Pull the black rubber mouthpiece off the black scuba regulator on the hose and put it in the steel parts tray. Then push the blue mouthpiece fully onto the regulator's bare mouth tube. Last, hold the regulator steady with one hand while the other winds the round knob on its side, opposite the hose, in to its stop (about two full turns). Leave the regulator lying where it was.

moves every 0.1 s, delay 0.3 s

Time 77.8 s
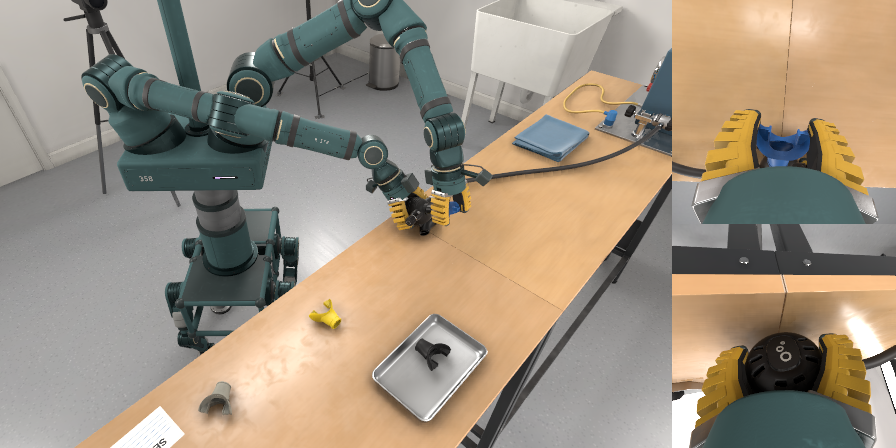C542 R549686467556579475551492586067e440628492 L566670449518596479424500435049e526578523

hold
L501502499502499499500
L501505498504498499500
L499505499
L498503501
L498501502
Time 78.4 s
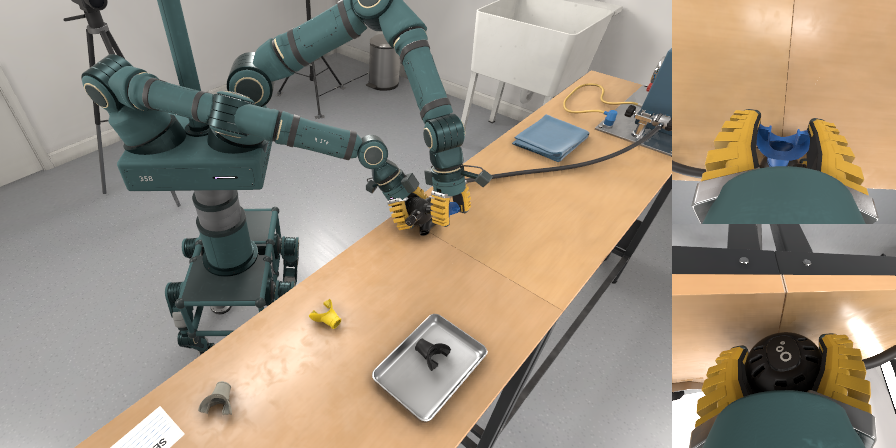C542 R549686467556579475551492586067e440628492 L566671449519596481425502434049e526578521

hold
hold
hold
L500500500
L499501501
L498501502
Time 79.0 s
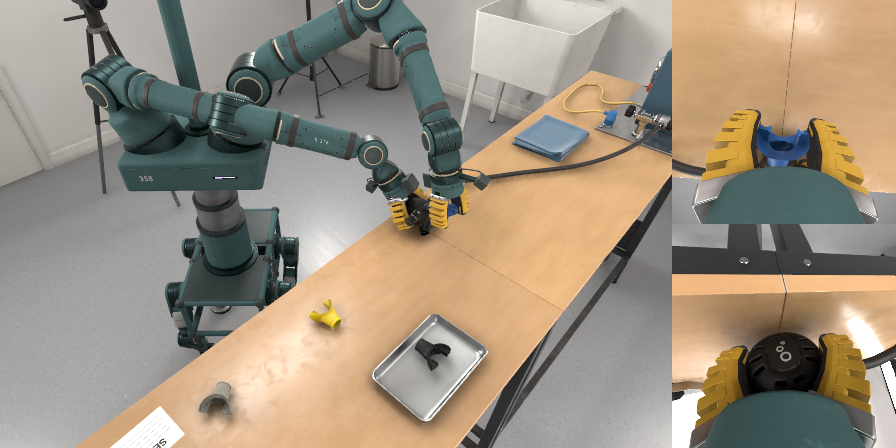C542 R549686467556579475551492586067e440628492 L566672449519597482425503434049e525578521

L498502502
hold
L499501501
L500501502
L501501502
L502501503
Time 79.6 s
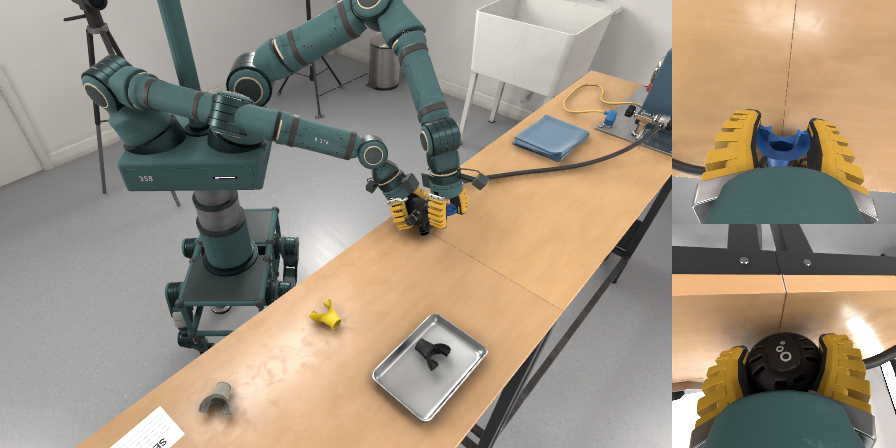C542 R549686467556579475551492586067e440628491 L565673450519596482425503434049e525578521

L502501503
hold
hold
L502501504499497501500
L504501505498492502500
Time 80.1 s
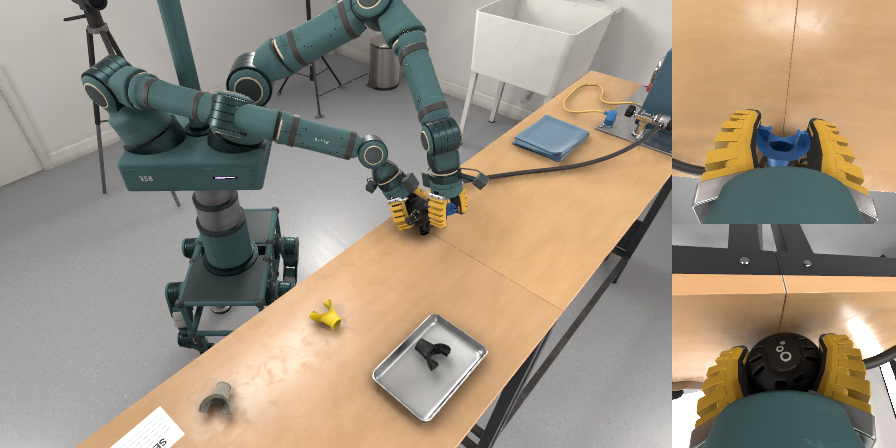C542 R549686467556579474550493586067e440628492 L565673451519596482425503434049e525578521

L504501506497490503500
L503501505497491503500
L502501504498492502500
L501501503498493502500
L500501502499496501500
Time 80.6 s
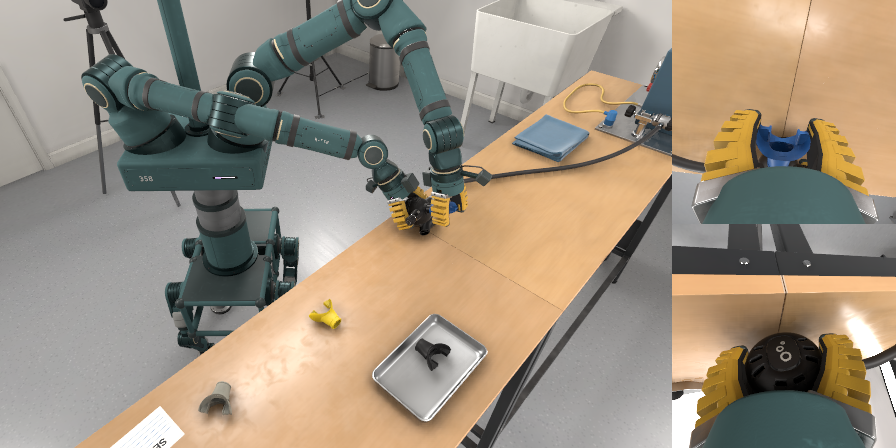C542 R549686467556579475550492586067e440628492 L566673452518597481434497425049e525577523

L499502502501498500500
R500501499 L498502502505497496500
L498502502508496494500
R501501498 L498501501503499498500
L498502501494504505500
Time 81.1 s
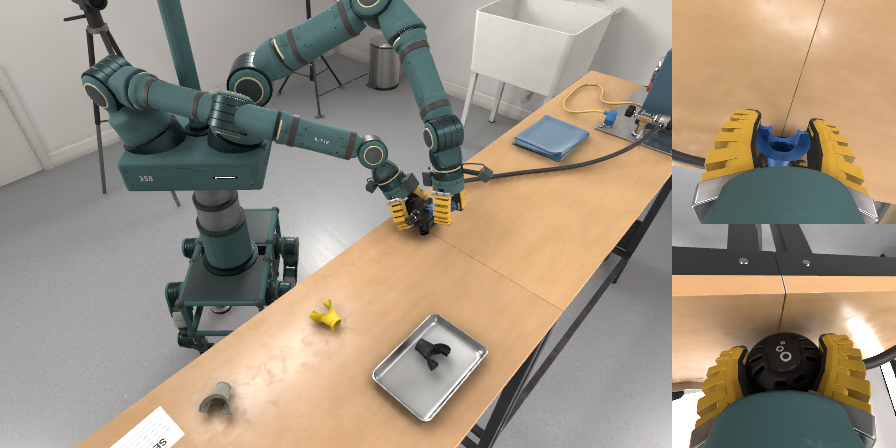C542 R549686467556579475550492586067e440628491 L567673453520597483440498420049e524576521

L499502501489506509500
R501501499 L499502501489506509500
L499502500497502502500
L499501501505498496500
L499501500507497495500
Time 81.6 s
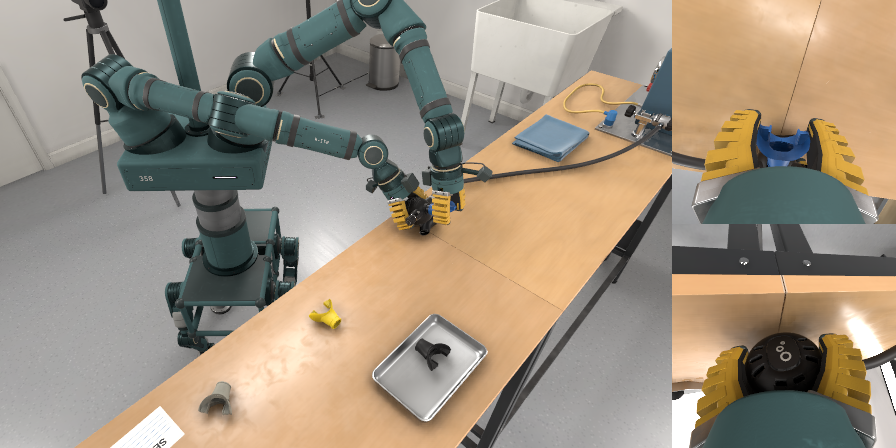C542 R549686467556579475550492586067e440628492 L566673453513596475437489423049e526578526

hold
R501501499 L500501501
hold
hold
L498502501505498497500
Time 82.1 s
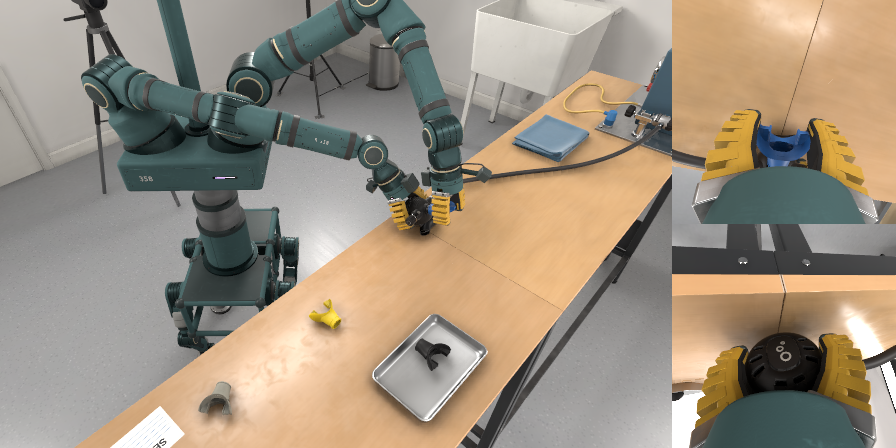C542 R549686467556579475551492586067e440628492 L566673453518596480439495421049e525576523

R501501498 L497502502509496494500
R501501497 L496502502511494492500
R502501497 L496503503510494493500
L496504503502499500500
L496505503493504507500
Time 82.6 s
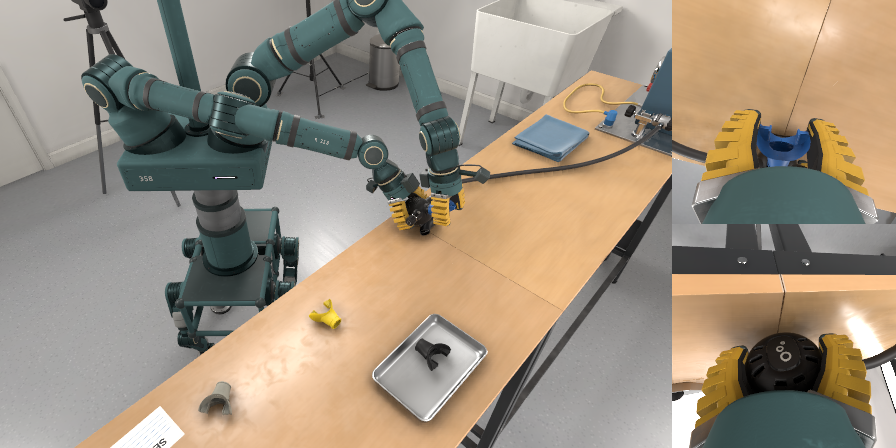C542 R549686467556579475551491586067e441629492 L566673454526596490443507418049e522574517

L496505503487507511500
R502501497 L495505503486508512500
L495505502486508513500
L495505502487507511500
L496505502496502504500
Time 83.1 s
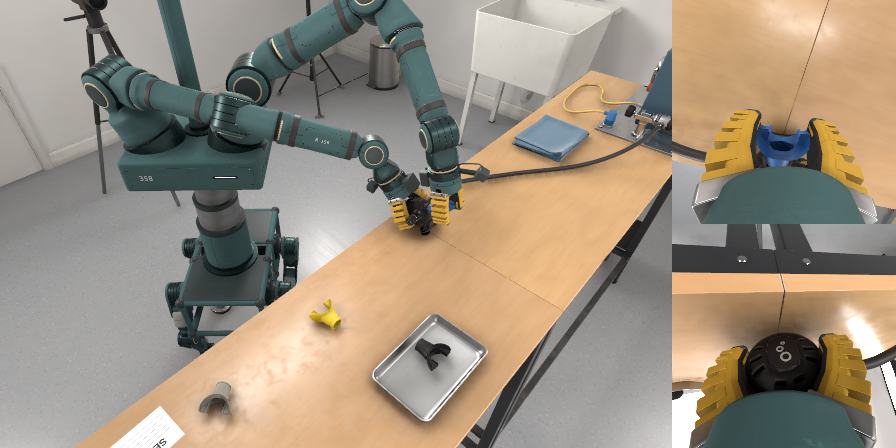C542 R549686467556579474551492586067e441629493 L566673454517596478438493422048e524576523

L496505503507497496500
L495505502514494491500
R501501497 L496505503516492490500
L496504504516491490500
L497504504514492491500
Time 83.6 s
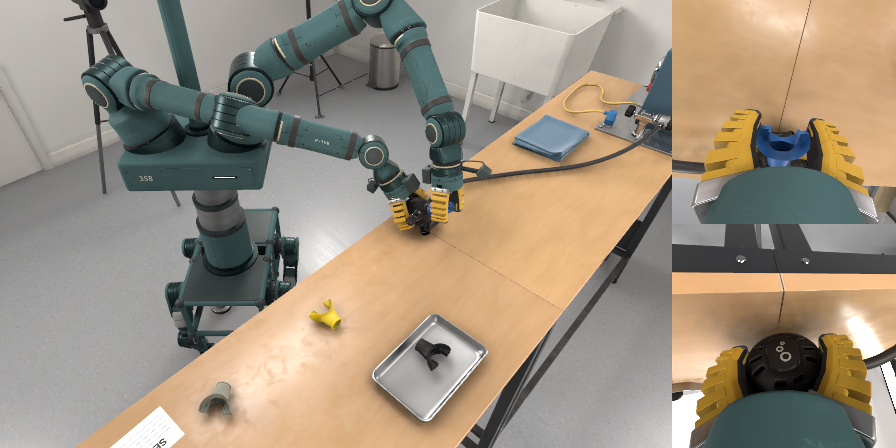C542 R549686467556579475551491586067e441630493 L565673454518596479438494422048e524576524

L496503503505497497500
L496504503495502505500
L496504503489506509500
L496504502489507510500
L496504502493505507500
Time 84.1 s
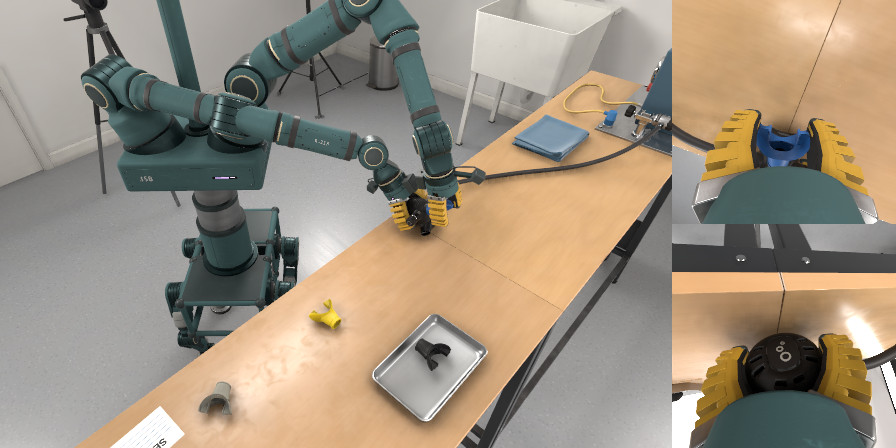C542 R549686466556579475551492586067e441630493 L565673455526596490443506418048e521572516

hold
hold
L497505502
L497505502501499501500
L497505503506497497500
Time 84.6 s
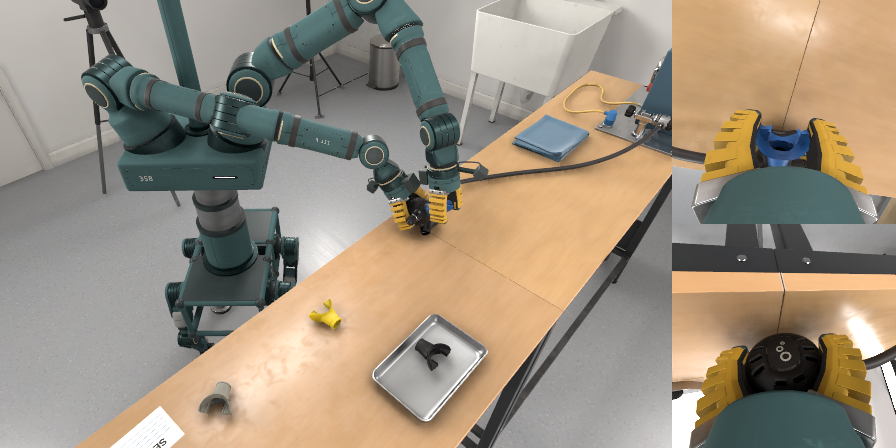C542 R549686467556579474551492586067e441630494 L565673455517596478438493422048e523574523

L497505503510495494500e493494481
L497504503510494494500e494495482
L497504504506496496500
L497505504499500502500
L496505503492505508500
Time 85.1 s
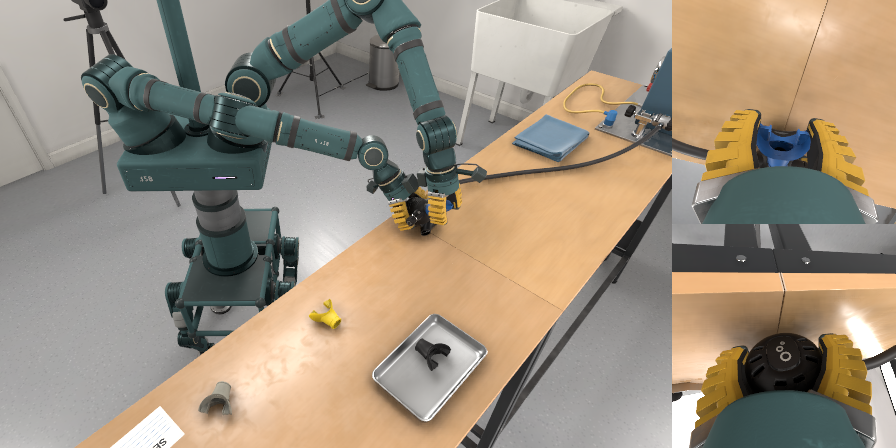C542 R549686466557579475550491586067e441630493 L565674455525596488442505419048e522573517

L496506502487507512500
L496505502487507511500
L496505502496502504500
L496505502506498497500
R499500498 L498504500508497496500
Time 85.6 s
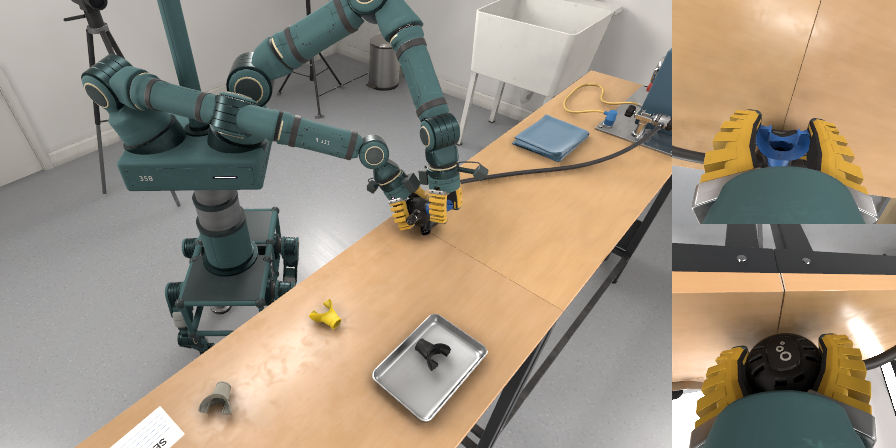C542 R549686467555579474551493586067e441630494 L565673455513596474437488423049e524576525

R498500499 L501503500
R498500501 L503501500
R497501502 L504500498
L504499497
hold
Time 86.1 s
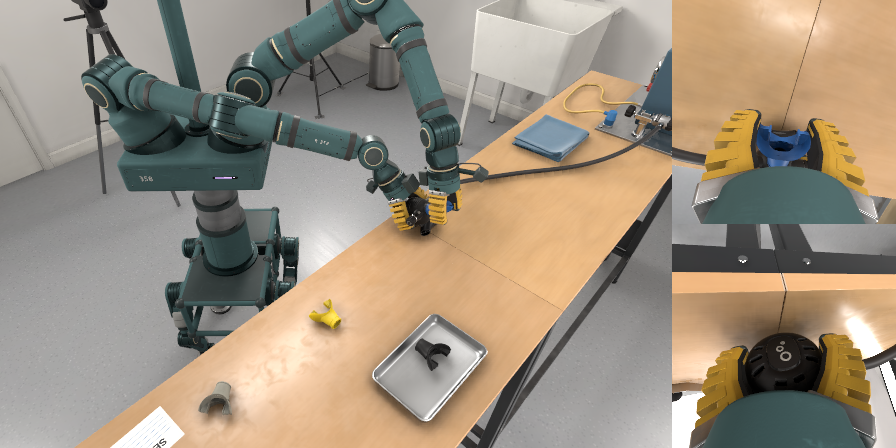C542 R549686467556579475550492586067e440628492 L565674455516597480438494421048e523574522

L504497498
hold
hold
R499501501 L502499499
R500499500 L501500499500500500527
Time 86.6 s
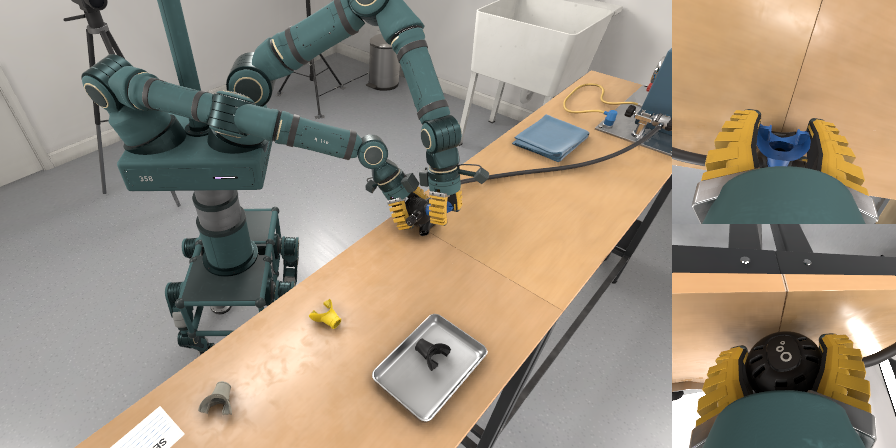C542 R549686466556579475550492586067e440628491 L565674454516597480439494421048e524575521

L500500500
hold
hold
hold
hold
L500499499
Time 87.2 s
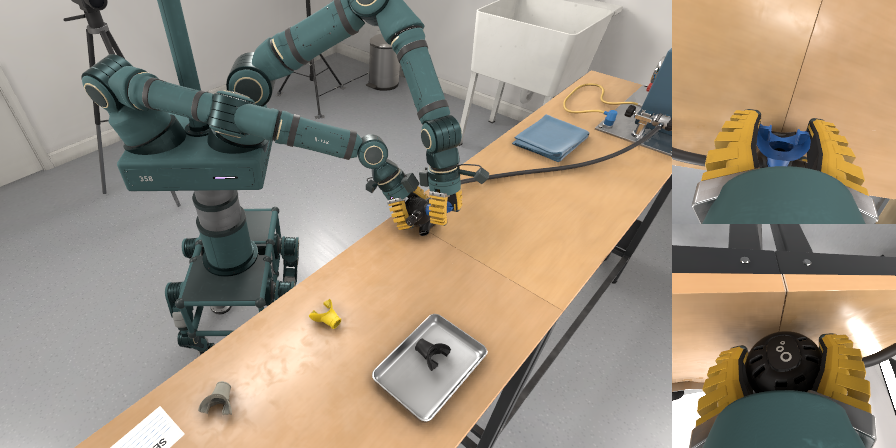C542 R549685467556579475551492586067e440628491 L565674454516597480439494421061e524575521

L500493500
L499487501
Re499503497 L499489502
L499496501
R500500499500499500500e498509495
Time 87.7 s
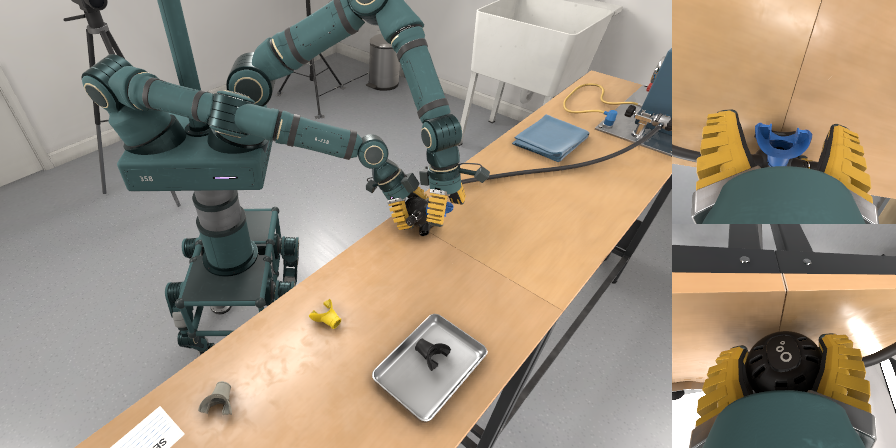C542 R549685466556579475551492586067e440628492 L565672454516597480439494421077e523573522

Re499509496
L500497500
R499499500500502499500 L500484502499498500500
R498499500500506499500e501501499 L501471503499496501500
R497499499500510500500 L503468501497491502500e489485508
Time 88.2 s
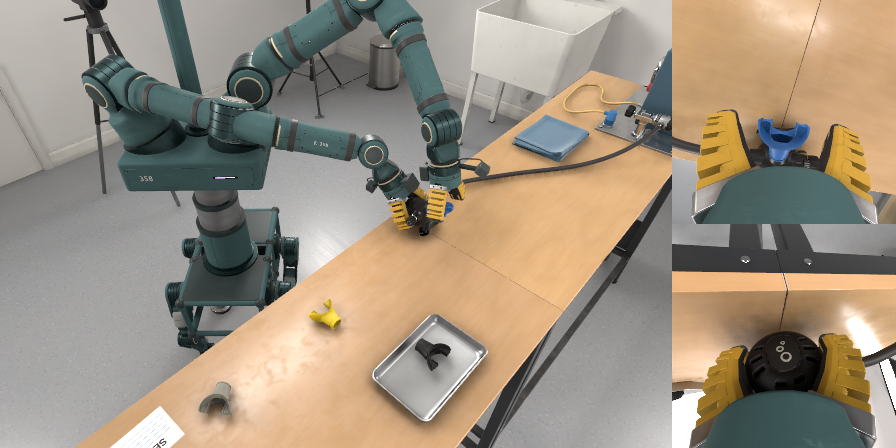C542 R549685466555579475550492586067e439631490 L565670455516597480439494421077e522572522

R496500498500514500500 L506474498495486504500
R496502498499516500500 L508485498493482506500
R496499498499516500500 L511485495493481506500
R496499498500513500500 L510488496493480507500
R497500499500509500514 L510488495493480507500
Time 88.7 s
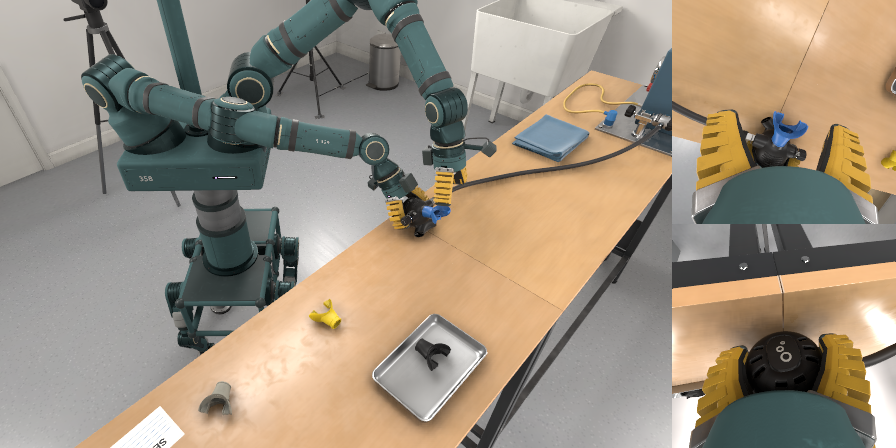C542 R547685466550579464566492575067e440631492 L567658454515596477455486412077e518567525

R499500499500505500507 L511488496493480507500
R500500500500501500514 L511488496493480507500
L510487496493479508500
R499499499500500500500 L509488496493479508500
R499498501500501500500 L506491499493480508500
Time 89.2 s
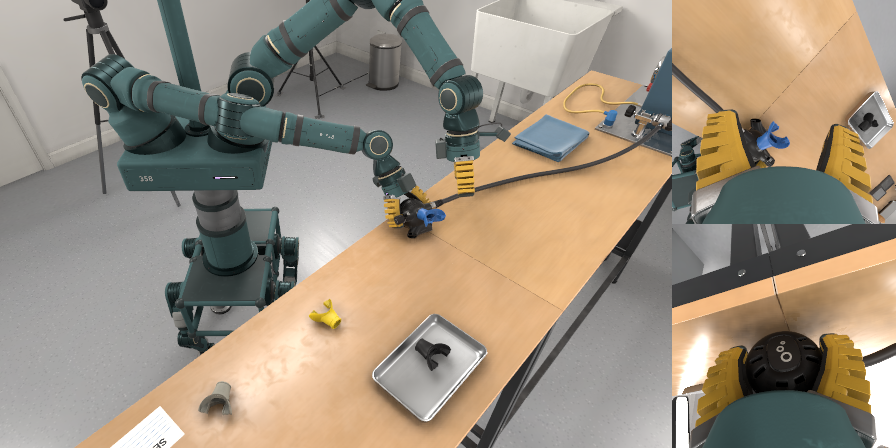C542 R546685465544579458576492564085e442632497 L572651452513594470490471405077e518567525

R498496503500502500500 L501495504493480509500
R496492507500505500500 L496498509493480510500
R493489510500507500500 L492501511493481509460
R492488512500508501500 L491503513494482509460
R492487511501507500500 L491504513494482509460
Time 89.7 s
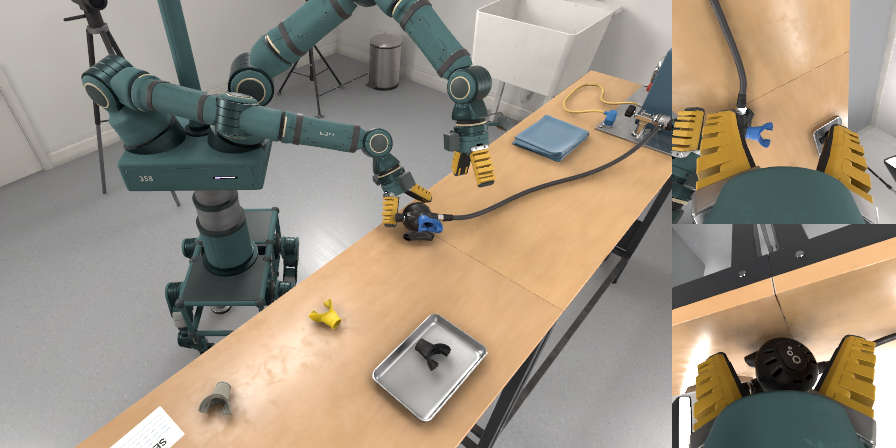C542 R545684466543579456578492561087e442629495 L574647453511592463530461413077e517565527

R490485512507504499500 L491504513494482510500
R486483510515501498500 L491503514494482511500
R482481508524496497500 L490503514494482511461
R480481506530490495500 L490503513494482511500
R477480499533486492500 L490504513494481511500
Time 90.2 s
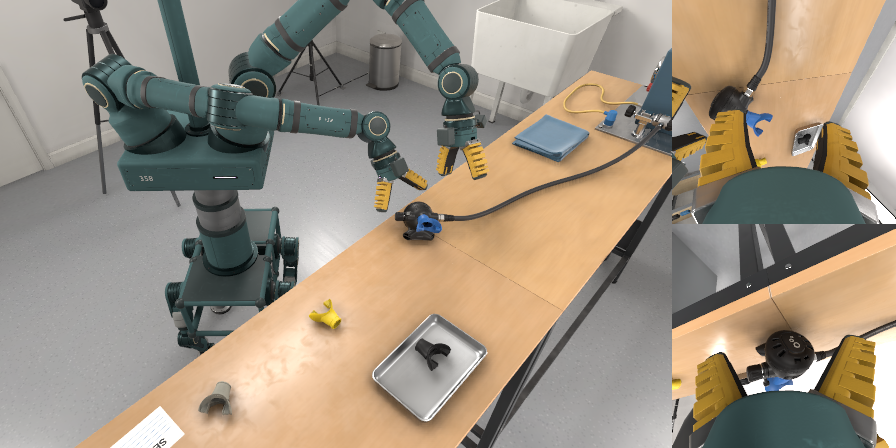C542 R539675473540584463583483553087e438620487 L569649461508589455565461435033e513561532

R475482491531485489460 L490504511494481512500
R474483479526488482460 L489506509494482512500
R474485470521491475460 L488507507494482513500
R478492467515497470500 L486508504495482513500
R484499471510504468460 L485508503495482513500
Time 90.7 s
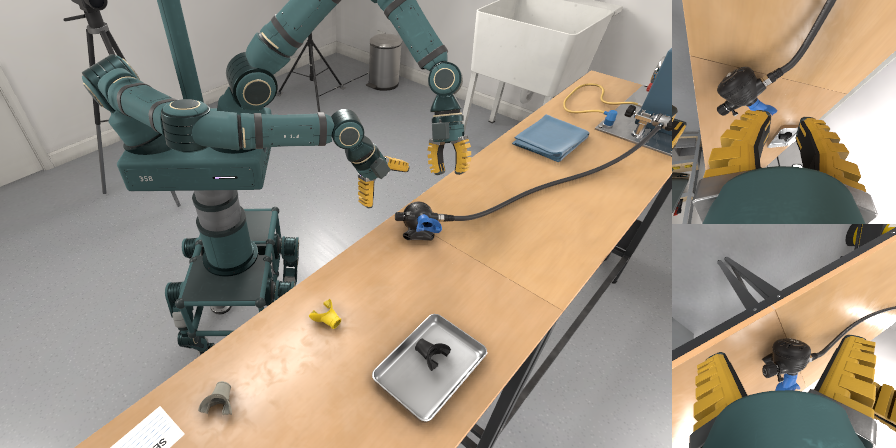C542 R529667470556582512567446552087e417623460 L564651466507586449588470462031e510559536

R492509475508509466471e457538483 L485509502494483514500
R496514478508511466500e468535491 L486509503494483514500
R498514483506510473500e481530498 L486509501495483514500
R499509489504508483500e490525502 L487508501496484513500
R500504494502504491500e496514502 L490506501496488510500
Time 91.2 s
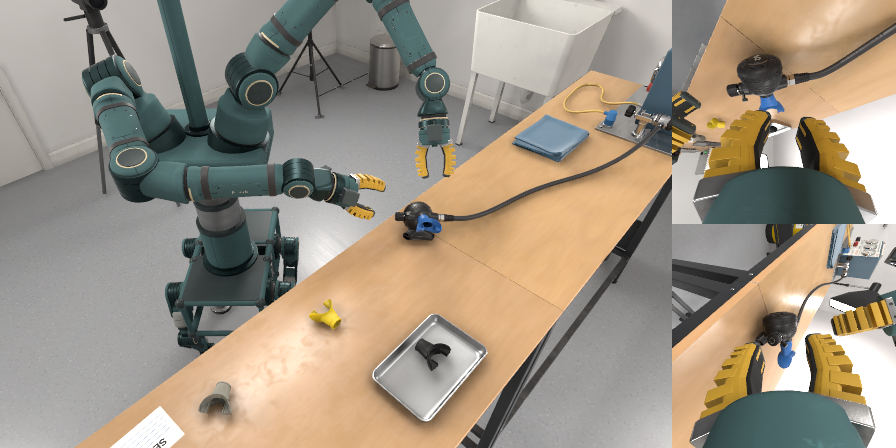C542 R521668456591537519529411536032e393641447 L557655468504582442599491494031e510559540

Re499507501 L493505502497492507500
hold
L499501500500499501500
hold
hold
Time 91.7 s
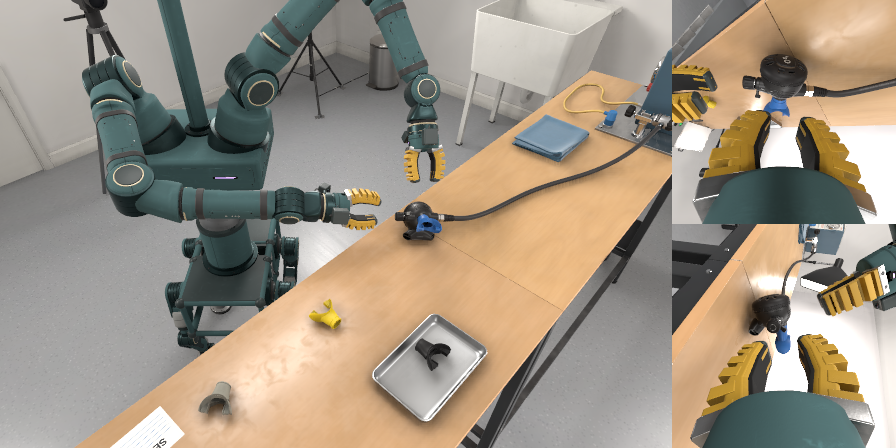C542 R521670453597521514516406530032e390648448 L552658468503579439599506513031e510560542

R503504502500501500496 L500507496499501501500
R507507503500503500500 L500515493499503502500
R512511505500504500500 L500522490498504503500
R514511504500505500500 L500523489498504504500
R513512503500504500500 L499520491499503503500
R512508500500503500500 L499516494
